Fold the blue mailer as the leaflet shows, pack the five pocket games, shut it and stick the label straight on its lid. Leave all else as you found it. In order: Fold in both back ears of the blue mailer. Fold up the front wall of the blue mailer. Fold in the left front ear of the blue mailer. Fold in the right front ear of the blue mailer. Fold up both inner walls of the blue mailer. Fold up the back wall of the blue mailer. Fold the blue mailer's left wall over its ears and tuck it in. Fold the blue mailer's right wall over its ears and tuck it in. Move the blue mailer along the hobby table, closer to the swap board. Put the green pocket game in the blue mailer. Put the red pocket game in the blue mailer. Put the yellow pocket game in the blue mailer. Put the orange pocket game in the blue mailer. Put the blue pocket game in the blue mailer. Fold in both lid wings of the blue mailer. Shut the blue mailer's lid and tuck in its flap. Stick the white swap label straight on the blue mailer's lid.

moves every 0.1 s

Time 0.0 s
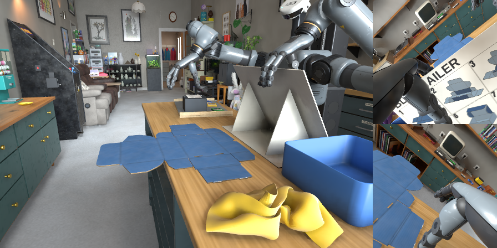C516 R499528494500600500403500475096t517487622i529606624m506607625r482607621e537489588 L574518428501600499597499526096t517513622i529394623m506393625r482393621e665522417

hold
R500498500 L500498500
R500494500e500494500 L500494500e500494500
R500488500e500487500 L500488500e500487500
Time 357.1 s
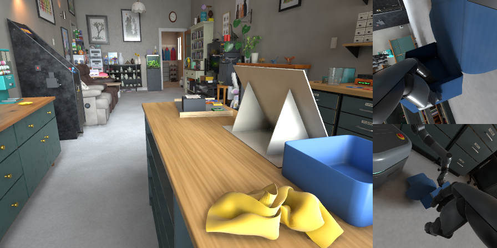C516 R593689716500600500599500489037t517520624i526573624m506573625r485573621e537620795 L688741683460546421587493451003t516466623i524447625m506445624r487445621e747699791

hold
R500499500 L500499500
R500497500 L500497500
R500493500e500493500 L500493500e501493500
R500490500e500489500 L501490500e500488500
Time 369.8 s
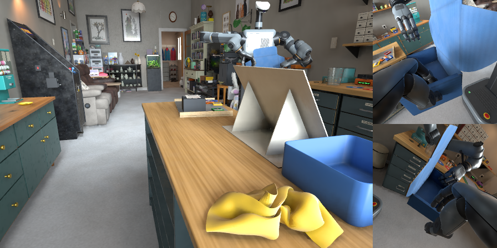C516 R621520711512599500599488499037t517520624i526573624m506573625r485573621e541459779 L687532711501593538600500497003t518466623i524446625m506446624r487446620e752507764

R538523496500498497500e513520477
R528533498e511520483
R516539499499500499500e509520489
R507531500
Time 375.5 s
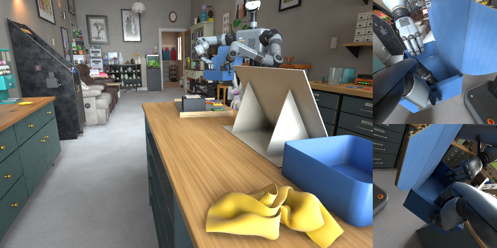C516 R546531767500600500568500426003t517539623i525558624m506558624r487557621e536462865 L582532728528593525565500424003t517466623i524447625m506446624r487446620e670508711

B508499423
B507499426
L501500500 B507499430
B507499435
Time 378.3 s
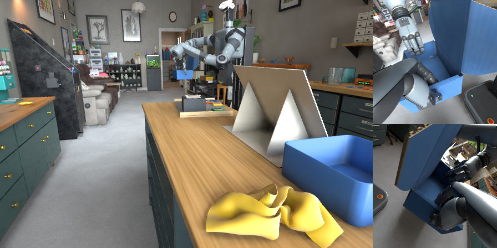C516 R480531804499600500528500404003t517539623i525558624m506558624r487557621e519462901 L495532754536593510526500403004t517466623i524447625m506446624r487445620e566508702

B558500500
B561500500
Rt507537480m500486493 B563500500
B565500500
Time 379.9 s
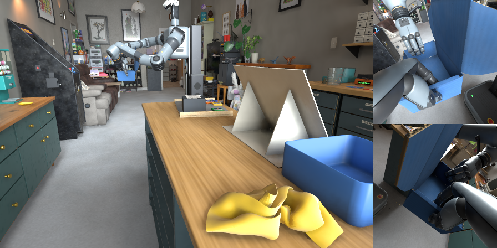C516 R363531773499600500529500404003t516539623i525558624m506558624r487557621e402462870 L378532723536593510526500403003t517466623i524447625m506446624r487445620e450508671

B569500500
B567500500
B566500500
B564500500
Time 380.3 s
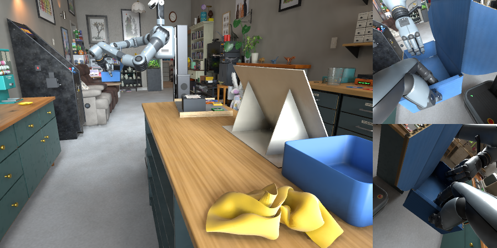C516 R338531766499600500529500404003t516539623i525558624m506558624r487557621e373462862 L353532716536593510526500403003t517466623i524447625m506446624r487445620e422508663

B562500500
Lt508463482 B559500500
B556500500
B554500500
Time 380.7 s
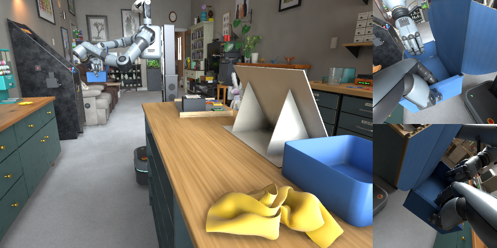C516 R310531759500600500529500404003t516539623i525558624m506558624r487557621e348462855 L325532708536593510526500403004t517466623i524447625m506446624r487445620e396508657

B551500500
B549500499
B546500496
B541500500
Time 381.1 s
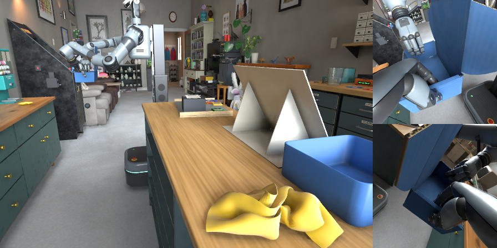C516 R289531754500600500528500404003t516539623i525558624m506558624r487557621e328462850 L304532703536593510525500403004t517466623i524447625m506446624r487445620e375508651

B536500503
B533500502
B529500501
B525500501
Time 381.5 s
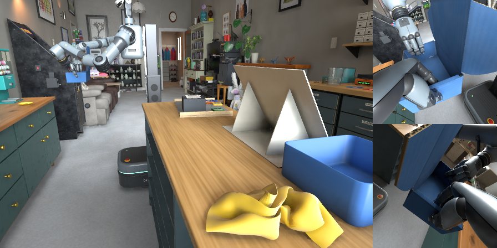C516 R276531750499600500529500404003t516539623i525558624m506558624r487557621e313462846 L291532699536593510526500403004t517466623i524447625m506446624r487445620e361508647

B521500500
B517500500
Rt507536481 B514500500
B509500500
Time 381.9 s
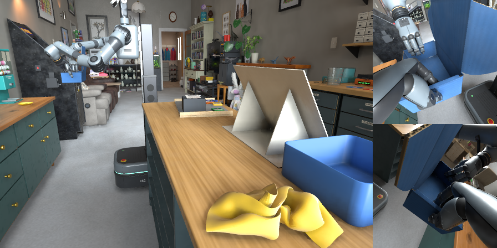C516 R269531748500600500529500404003t516538623i525558624m506558624r487557621e305462843 L285532697536593510526500403004t517466623i524447625m506446624r487445620e354508645

B505500499
B502500500
B504500505
B509500512
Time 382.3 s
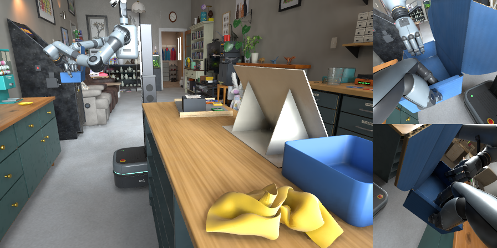C516 R268531746499600500530500405003t516538623i525558624m506558624r487557621e303462843 L284531696536593510527500404004t517466623i524447625m506446624r487445620e352508644

B514500521
R497501498 B518501528
R498501498 L499501497 B523501535
R500500499500500500500 B528501540
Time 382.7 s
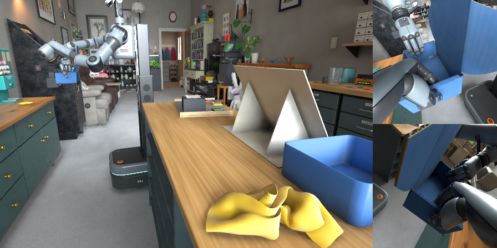C516 R259531732499600500538500408003t516538623i525558624m506558624r487557621e288462833 L280532684535593514535500407004t517466623i524447625m506446624r487446620e353508639

B532502545
R499500500 B536502551
B539502555
Li498529483r500503499 B543503559
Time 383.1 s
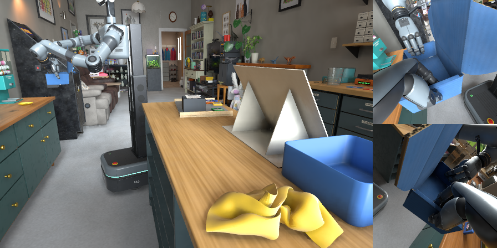C516 R248531706500600499553500415003t516538623i525558624m506558624r487557621e261462811 L276532661533593519550500413004t517466623i524447625m506446624r487446620e355508630

R500500499 B546503566
L501500498 B549503569
B551504572
L501500499500499499500 B553504576
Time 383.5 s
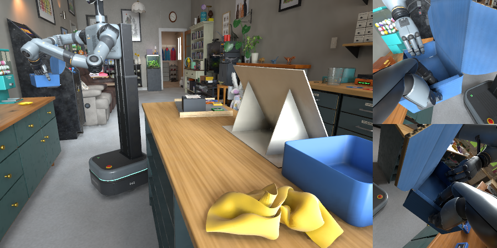C516 R240531667500600499570500429003t516538623i525558624m506558624r487557621e230462774 L277532630528593526568500427003t517466623i524447625m506446624r487445620e361508617

B555504578
B557504578
L501500499500500500500 B558505582
B558505583
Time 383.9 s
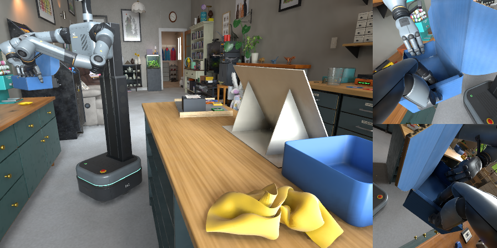C516 R240531623500600499586499448003t516538623i525558624m506558624r487557621e205462724 L285532596521592532584500446004t517466623i524447625m506446624r487445620e370508604

R501499499 B559505582
B559505581
B558505581
B557505580
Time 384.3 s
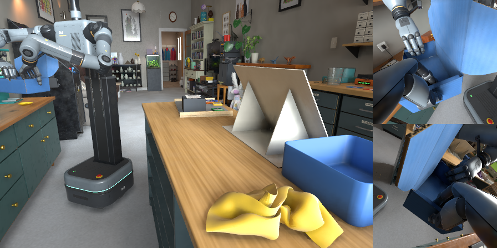C516 R252531578500600499596500472003t516538623i525558624m506558624r487557621e192462668 L303532564512592536595500469004t517466623i524447625m506446624r487445620e383508593

B555505577
B554505576
B552504572
B549504568
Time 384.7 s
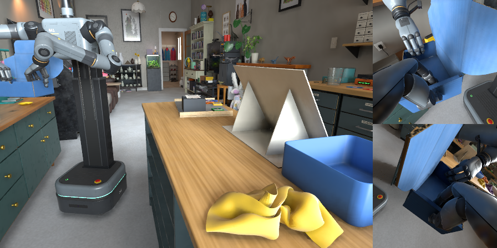C516 R273531542500600500600500495003t516538623i525558624m506558624r487557621e194462614 L326532539503592538600500492004t517466623i524447625m506446624r487445620e397508587

B546504565
B544504561
B541503555
B537503549
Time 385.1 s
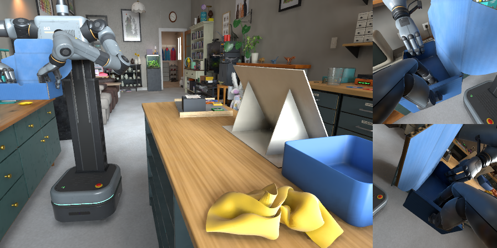C516 R296531517500600500599500514003t516538623i525558624m506558624r487557621e205462571 L348532524496592538599500511004t517466623i524447625m506446624r487445620e409508584

R499500501 B532502543
L499499502 B528502536
R498499502 B524502530
B520501524
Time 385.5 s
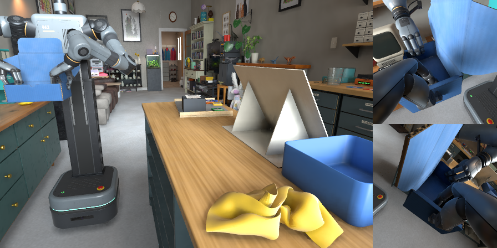C516 R313531503500600500597500526003t516538623i525558624m506558624r487557621e217462544 L364532517491592537597500523004t517466623i524447625m506446624r487445620e418508584

Rt507535481m500486492r501492496 B516501517
R498499501 L499499500 B511501511
B506501507
L499499502 B503501502
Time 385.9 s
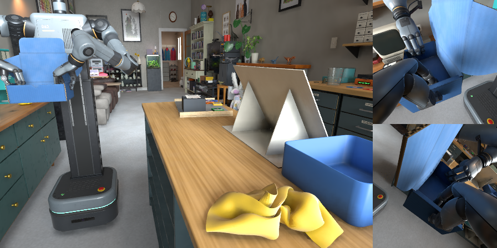C516 R317531499500600500596500529003t517538623i525558624m506557624r487557620e222462535 L368532514490592537597500526004t517466623i524447625m506446624r487445620e420508582

B506501502
B513501502
B522501500
B530501495
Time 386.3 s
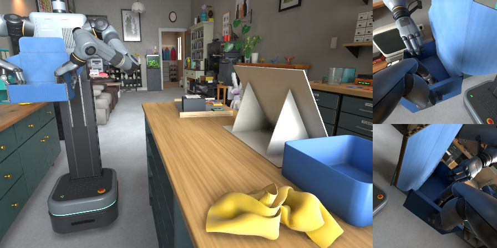C516 R321530493500600499595500531003t517538623i525558624m506558624r487557620e225462528 L371531509489593536596500528004t517466623i524447625m506446624r487445620e422508579

B538500491
B545500489
B551499489
B556499490
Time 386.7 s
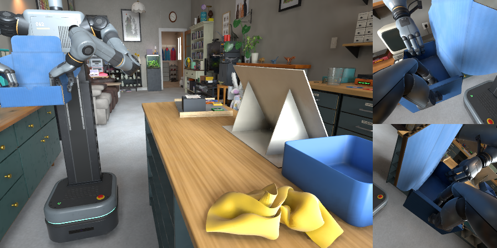C516 R326531473500600499595500530003t517538623i525558624m506558624r487557620e230462509 L376531489490593536596500528004t517466623i524447625m506446624r487445620e428508561

B560498491
B563498493
B566498494
Rr500494497 B567498496
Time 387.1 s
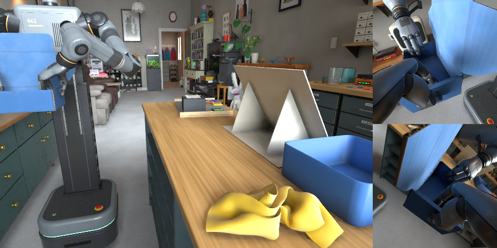C516 R333531445500600499596500529003t517538623i525558624m506558624r487557620e236462484 L383531461490593537596500527004t517466623i524447625m506446624r487445620e435508533

B567498497
B566498498
B565498500
B562498501
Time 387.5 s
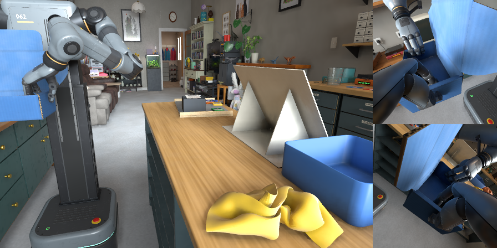C516 R339531417500600500596500528003t517538623i525558624m506558624r487557620e243462457 L389532432490592537597500526004t517466623i524447625m506446624r487445620e442508504

B557498502
B552499503
B546499504
B540499503
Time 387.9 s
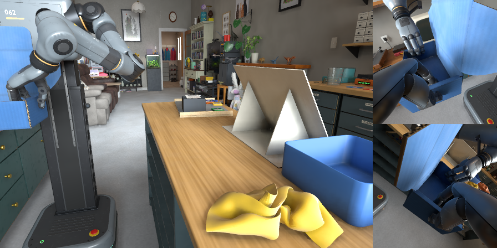C516 R345531396500600500596500528003t517538623i525558624m506558624r487557620e249462434 L395532411490592537597500526004t517466623i524447625m506446624r487445620e448508481

B533499502
B525499502
B517499503
B509499502
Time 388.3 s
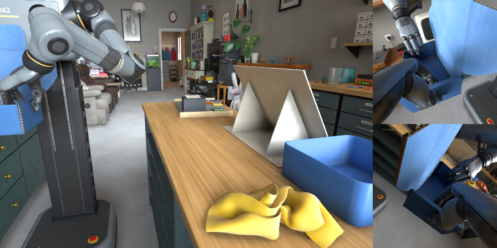C516 R348531386500600500596500529003t517538623i525558624m506558624r487557620e252462423 L398532401490592537597500526004t517466623i524447625m506446624r487445620e451508470

hold
hold
hold
hold
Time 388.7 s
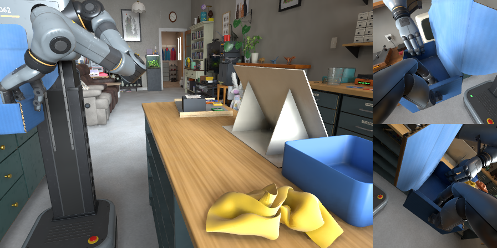C516 R348531386500600499596500529003t517538623i525558624m506558624r487557620e252462421 L398531402490593537596500527004t517466623i524447625m506446624r487445620e451508470

hold
Lt506463482
Ri498478489
hold
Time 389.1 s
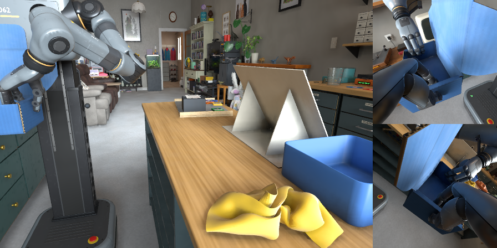C516 R348531386500600500596500529003t517538623i525558624m506558624r487557620e252462422 L398532402490592537596500526004t517466623i524447625m506446624r487445620e451508470

hold
R500500500 B500500500
L500500500 B500500502
B501500507
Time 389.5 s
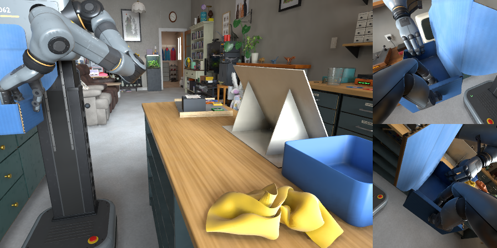C516 R348531386500600499596500529003t517538623i524558624m506557624r487557620e252462422 L398532402490592537596500526004t517466623i524447625m506446624r487445620e451508470

B503500514
B505500523
B506500530
R502500499 L502500500 B507500537
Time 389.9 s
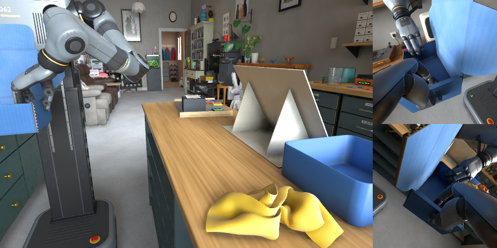C516 R357531384500600500594500535003t517538623i524558624m506557624r487557620e258462415 L406532403488592536594500533004t517466623i524447625m506446624r487445620e453508474

B509500542
B510500547
B511501554
R500500500500500500500 B512501560
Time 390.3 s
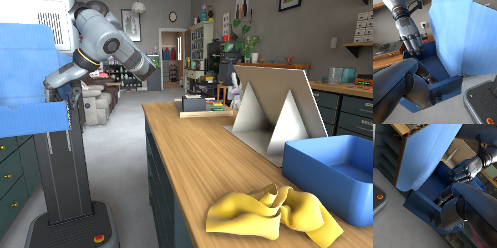C516 R376531382501600500588500548003t517538623i524558624m506557624r487557620e273462399 L422531408483593534589500546004t517466623i524447625m506446624r487445620e459508484

B514501565
B515501569
R501499500 L501500501 B516501574
L501500501 B516501578
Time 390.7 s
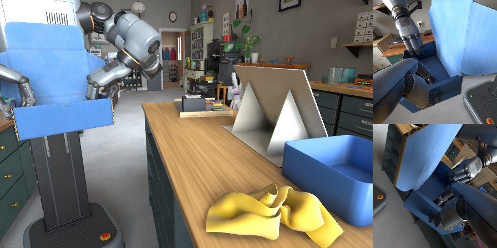C516 R403531384501600500576500565003t517538623i524558624m506557624r487557620e298462380 L443531418476592530578500563004t517466623i524447625m506446624r487445620e464508500

B517502582
B517502584
B518502585
R500500501 B518502586
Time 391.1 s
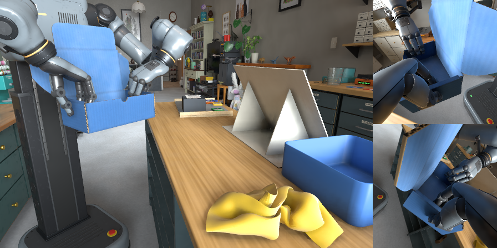C516 R435531394500600500558500582003t517538623i524558624m506557624r487557620e333462364 L465531437470592523560500580004t517466623i524447625m506446624r487445620e465508520

B519502588
B519502588
B519502587
B518502586
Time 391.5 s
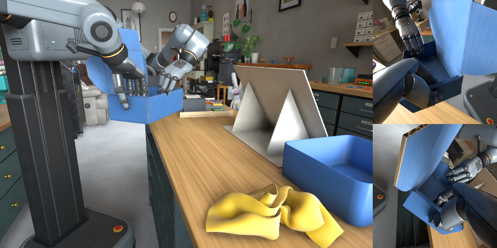C516 R465531412500600500535500594003t517538623i524558624m506557624r487557620e374462357 L483532461465592514537500593004t517466623i524447625m506446624r487445620e461508542

B518502584
Rt506535482r500495498 B517502581
R500499500 B517502579
B516502576
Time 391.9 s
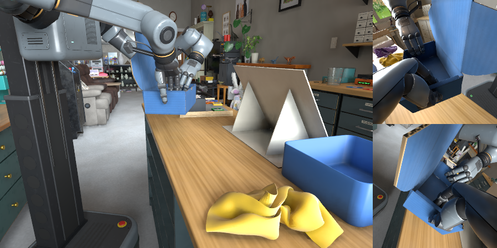C516 R488531436500600500511500599003t517538623i524558624m506557624r487557620e414462361 L493531488462592505513500599004t517466623i524447625m506446624r487445620e452508561

B516502572
B515502567
B514502562
B512502557
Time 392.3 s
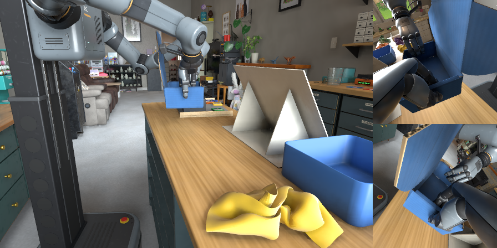C516 R502531460500600500490500600003t516538623i524558624m506557624r487557620e446462371 L497532512462592497493500600004t517466623i524447625m506446624r487445620e441508575

R499499499 B511501552
B510501546
B509501541
L500500499 B508501536
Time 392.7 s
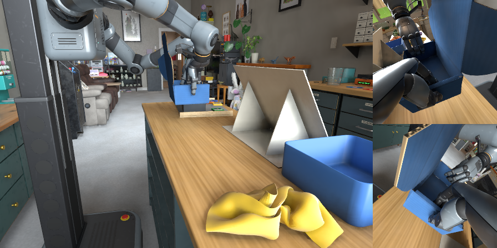C516 R509531477500600500477500597003t516538623i524558624m506557624r487557620e466462382 L496532528463592492479500598004t517466623i524447625m506446624r487445620e432508584

R500500499 B506501530
Lt508463481 B505501523
L499499499 B504501516
R499499498 B502501509
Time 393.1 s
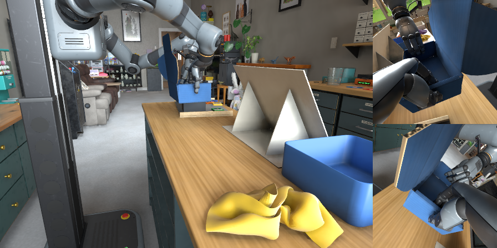C516 R511531485500600500471500596003t516538623i524558624m506557624r487557620e476462389 L496532535463592490473500596004t517466623i524447625m506446624r487445620e427508587

L500500499
hold
hold
hold
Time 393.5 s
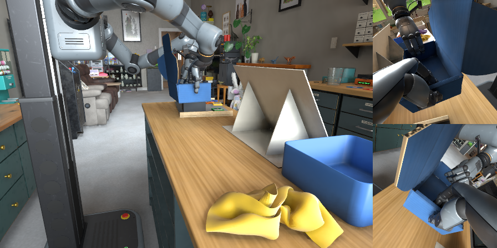C516 R511531485500600500470500596003t516538623i524558624m506557624r487557620e476462389 L496531535463593490473500596004t517466623i524447625m506446624r487445620e427508587

hold
R493500494 L493500494 B500500500
R487500488 L486500487
R483499485 L483499485
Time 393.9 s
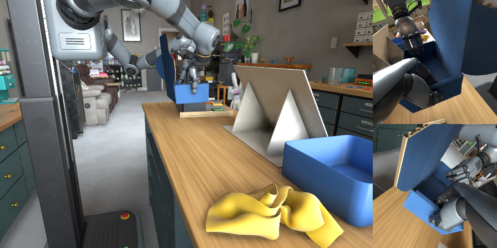C516 R508531482500600500470500596003t516538623i524558624m506557624r487557620e474461387 L492532532463593490473500596004t517466623i524447625m506446624r487445620e425509587

R483499485 L483499485
R484500485 L484500485
R486500487 L485501487
R491500492 L491500492
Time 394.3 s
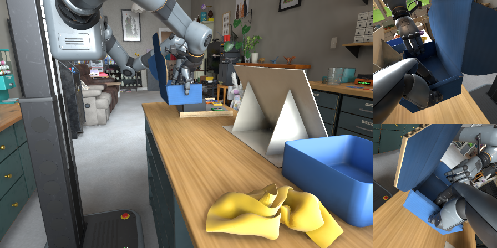C516 R501531476501600500470500596003t516538623i524558624m506557624r487557620e468457381 L485531526464593490473500596004t517466623i524447625m506446624r487445620e421512587

hold
hold
hold
hold
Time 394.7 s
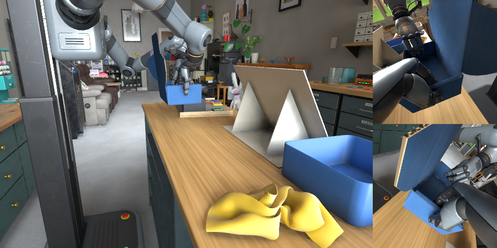C516 R501531476500600500470500596003t516538623i524558624m506557624r487557620e467456381 L485531526463592490473500596004t517466623i524447625m506446624r487445620e421512587

R500500500500500500500
R500503500e501503501 L499504500e500505499
R500510500e501509501 L500511500e500511499
R500517500e500517500 L500518500e500517500
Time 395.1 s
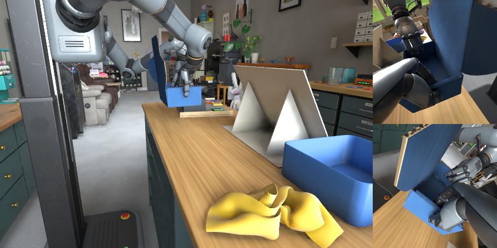C516 R501534476500600500470500595003t516538623i524558624m506557624r487557620e468458381 L485535525464593490473500596004t517466623i524447625m506446624r487445620e421514587

R500523500e500522500 L500523500e499521500
R500526500e501524501 L500526500e498522500
R500523500e501522501 L500523500e499521500
R500520500e500520500 L500520500e500520500
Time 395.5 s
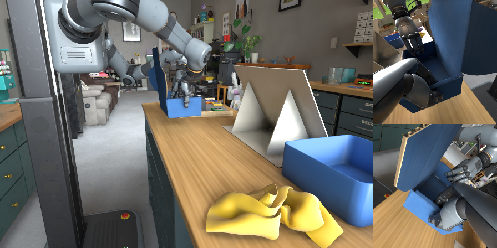C516 R501545476500600500470500595003t516538623i524558624m506557624r487557620e468468381 L485545525463593490473500596004t517466623i524447625m506446624r487445620e420524587

R499519500e500519500 L500519500e500520500
R499519500e500519500 L499518500e500520500
R500519500e500520500 L499519500e500520500
R500519500e500520500 L500520500e500520500
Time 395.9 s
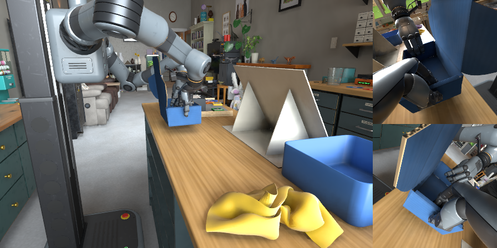C516 R501553476500600500470500595003t516538623i524558624m506557624r487557620e468477381 L485554525463592490473500596004t517466623i524447625m506446624r487445620e420533587

R500520500e500520500 L500520500e500520500
R500518500e500519500 L500518500e501519501
R500512500e499516499 L500512500e502518501
L500505500
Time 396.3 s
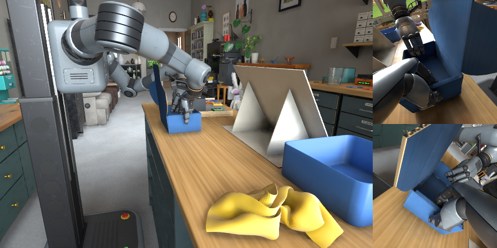C516 R501560476500600500470500595003t516538623i524558624m506557624r487557620e468485381 L485561526463592490473500596004t517466623i524447625m506446624r487445620e421541587

hold
hold
hold
hold
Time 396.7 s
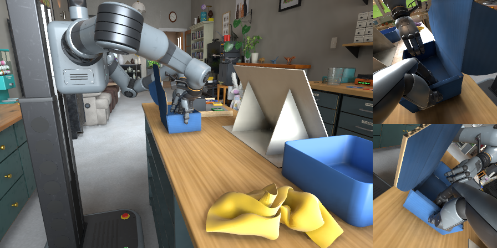C516 R501560476500600500470500595003t516538623i524558624m506557624r487557620e467485381 L485561525463593490473500596004t517466623i524447625m506446624r487445620e421541587

R500502500 L500502500
R500504500 L499503500
L499503500
hold
hold
